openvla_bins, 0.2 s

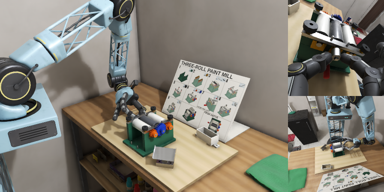R -32 91 1313, 40 65 -65, -77 -15 -63, 15, tips 0 -20 174, 30 94 176, 0 18 177, -30 108 170. Base. Camera 720, -6 -91 -41

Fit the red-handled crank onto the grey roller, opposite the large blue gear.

128 128 128 128 128 128 2 128 115 134 128 128 128 128 147 138 128 128 128 128 128 128
